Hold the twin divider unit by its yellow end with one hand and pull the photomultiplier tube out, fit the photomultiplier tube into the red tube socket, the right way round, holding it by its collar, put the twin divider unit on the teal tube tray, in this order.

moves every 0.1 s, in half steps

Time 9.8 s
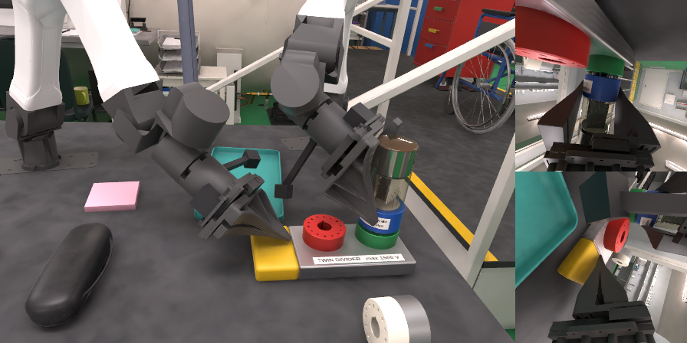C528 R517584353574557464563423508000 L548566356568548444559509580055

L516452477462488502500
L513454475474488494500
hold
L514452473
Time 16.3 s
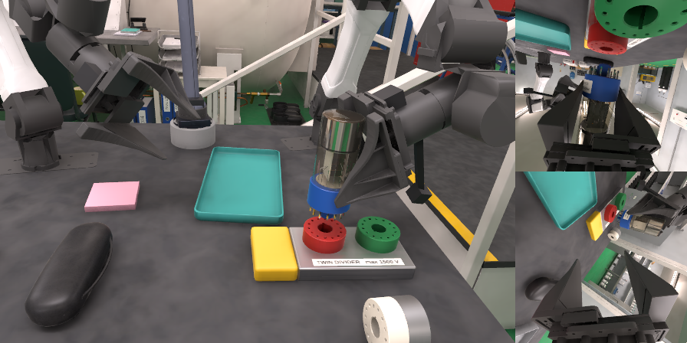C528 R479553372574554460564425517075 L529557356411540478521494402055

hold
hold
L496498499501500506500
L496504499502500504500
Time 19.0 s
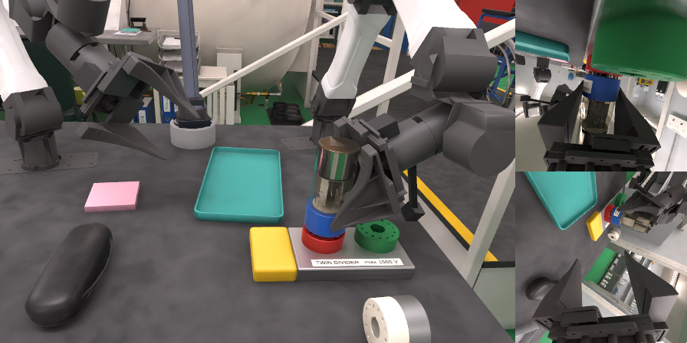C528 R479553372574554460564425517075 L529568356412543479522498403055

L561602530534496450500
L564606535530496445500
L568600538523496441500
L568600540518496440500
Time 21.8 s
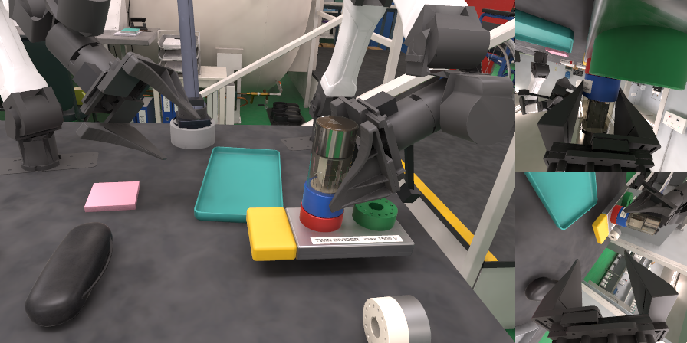C528 R479553372574554460564425517075 L526559358412541475526498404055

L463466532494472508500
L464480535495466506500
L464486535495464506500
L465486533493462505500
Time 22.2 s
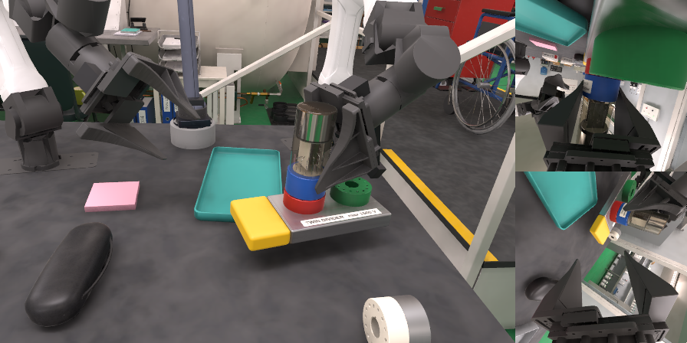C528 R479553372574554460564425517075 L520556365420540456548499412055

L466486534492462504500
L468484533490462502500
L469482531487462503500
L469480529487462503500
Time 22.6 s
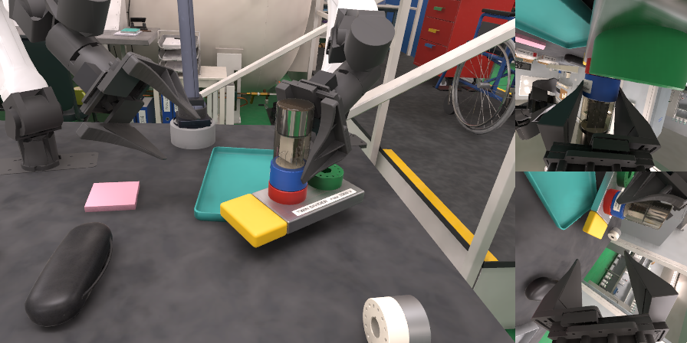C528 R479553372574554460564425517075 L515557374434541437569501428055

L467478527487460503500
L468474526486460504500
L469472521483460504500
L468468520483460504500
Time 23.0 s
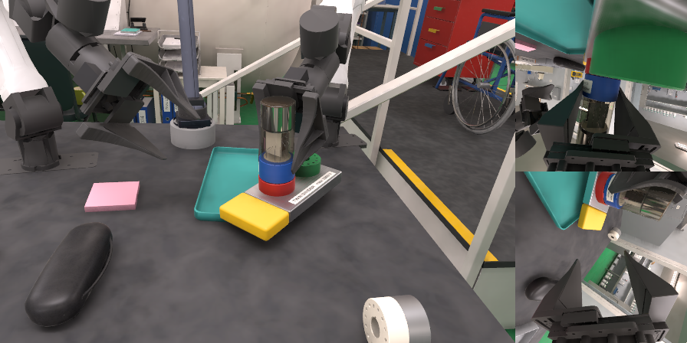C528 R479553372574554460564425517075 L511559382454543423586499449055

L467468522485458506500
L466468526486458507500
L466472529488458508500
L467474530489458507500
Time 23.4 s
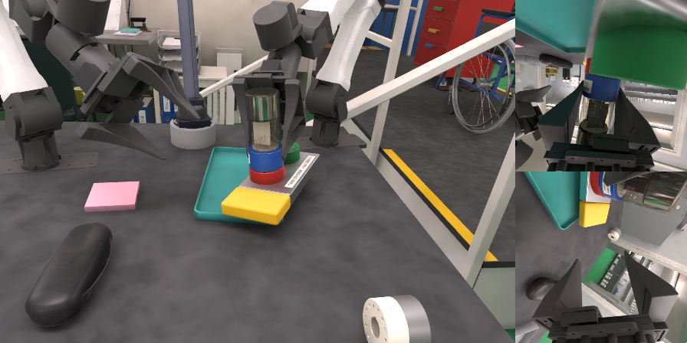C528 R479553372574554460564425517075 L506558389477542412596497473055

L466472529489456507500
L466474529489456507500
L468476526489458507500
L474478522488462505500
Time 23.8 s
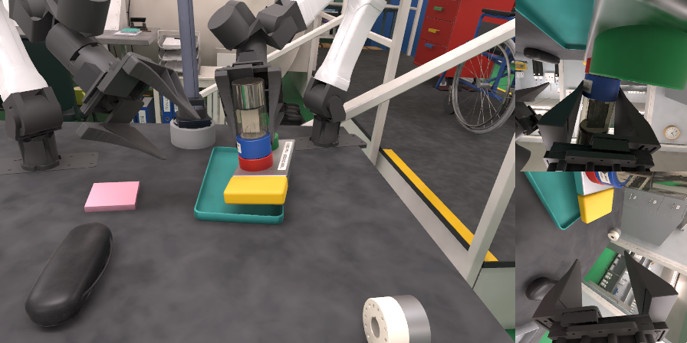C528 R479553372574554460564425517075 L501558396499542409600497498055

L482476516488470505500
L489476507487478503500
L494478498487486503500
hold
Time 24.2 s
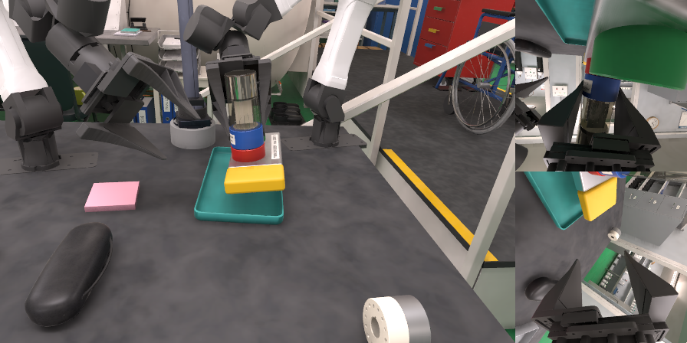C528 R479553372574554460564425517075 L498557400511542410599499512055

hold
hold
L495488491490498500500
L486496491489500501500
L482510493489504501500
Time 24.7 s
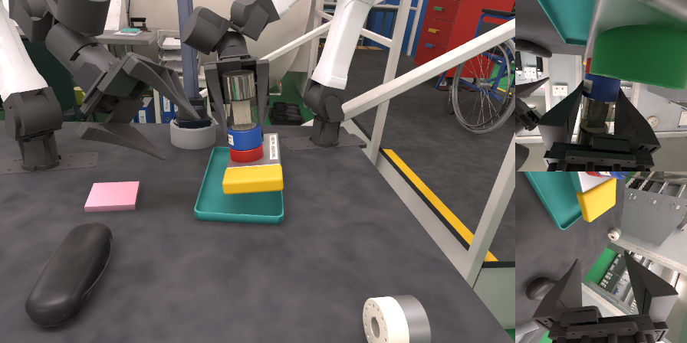C528 R479553372574554460564425517075 L497558400510542410599500511055

L482520493489504504500
L487524494490502502500
L491526495493502502500
L497524497497502500500
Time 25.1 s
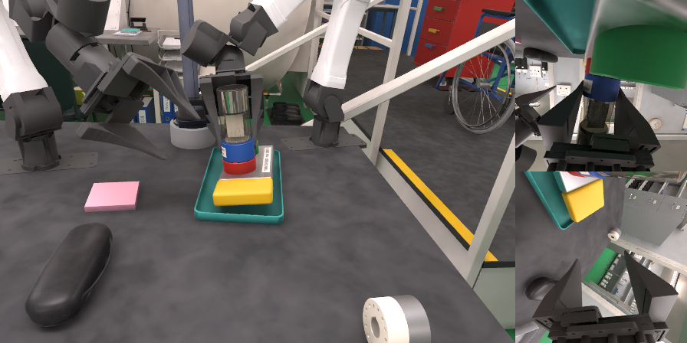C528 R479553372574554460564425517075 L494565401507541409600501508055

L500520500498500499500
L500518503501500498500
L503514503503500497500
L503514503
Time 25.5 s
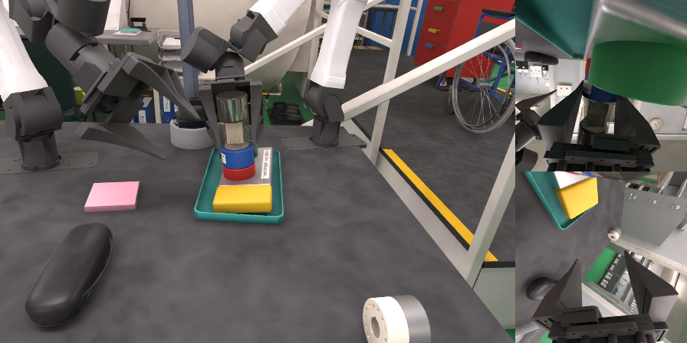C528 R479553372574554460564425517075 L494567401506540409600501507055

hold
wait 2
L500506503503502500500
L500500500500500500520
hold
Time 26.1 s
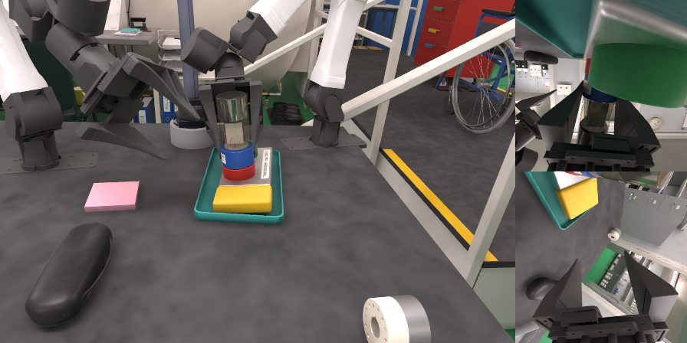C528 R479553372574554460564425517075 L494567400507539408600501508055

hold
L497500500
hold
L499494507503506500500
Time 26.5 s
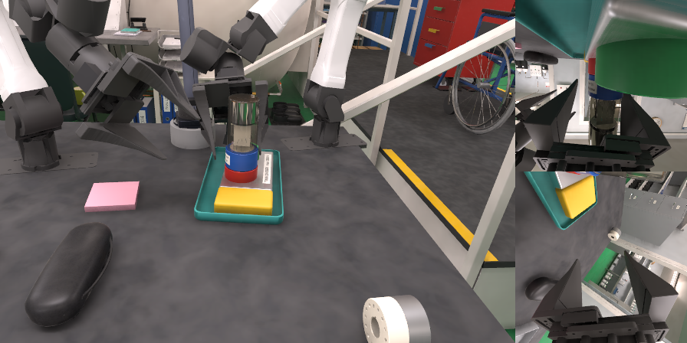C528 R479553372574554460564425517075 L494567401507539408600500507075

L502486517503512500500
L503468528501520498500
L504450537500528500500
L508438543500534500500
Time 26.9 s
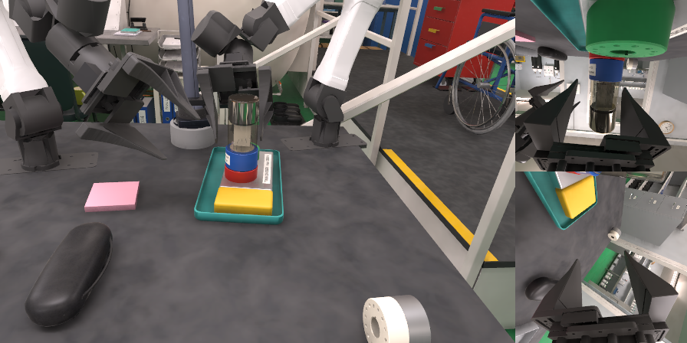C528 R479553372574554460564425517075 L494559406494539408600502494075

L513436547501538498500
L522438549503538497500
L529440547503538497500
L536440545503538497500
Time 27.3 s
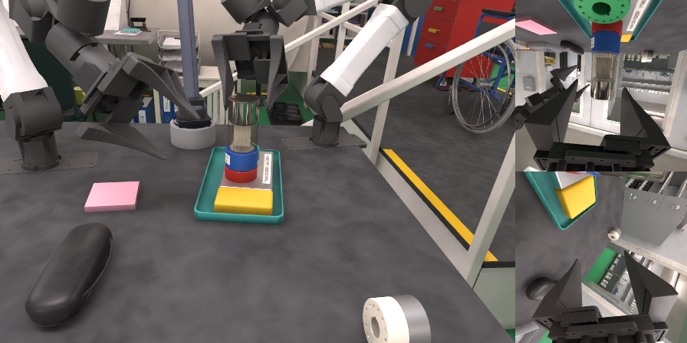C528 R479553372574554460564425517075 L498547414473539412596502471075

L538442539501536498500
L534456531501530496500
L525468523501522496500
L514484514501514498500
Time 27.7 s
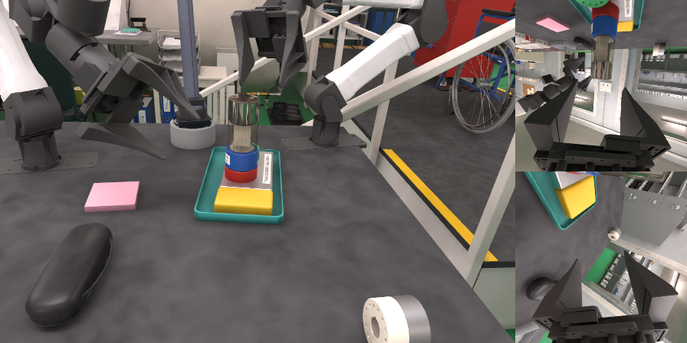C528 R479553372574554460564425517075 L503538419459539418590501456075

hold
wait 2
L503504503
hold
hold
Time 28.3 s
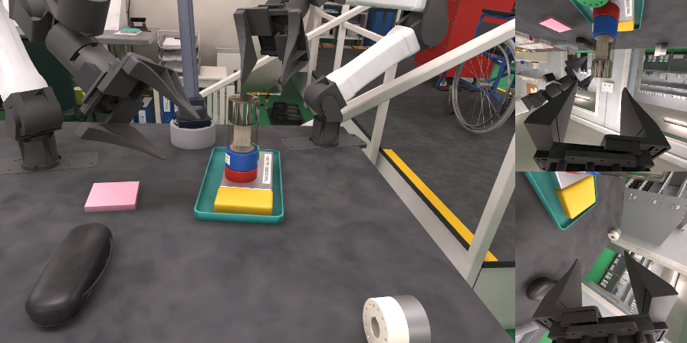C528 R479553372574554460564425517075 L503538419457539418589501454075

hold
hold
hold
hold
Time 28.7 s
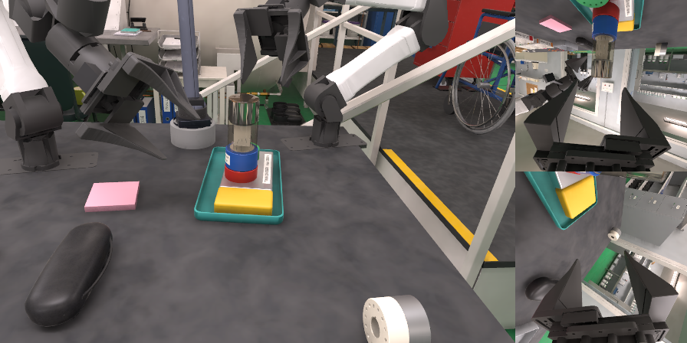C528 R479553372574554460564425517075 L503538419457539418589501454075

hold
hold
hold
hold
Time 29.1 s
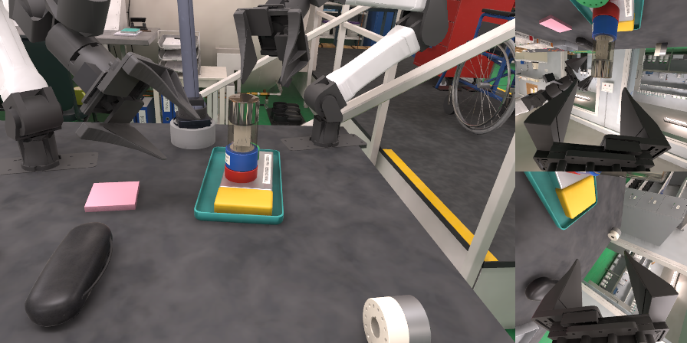C528 R479553372574554460564425517075 L503538419457539418589501454075

done
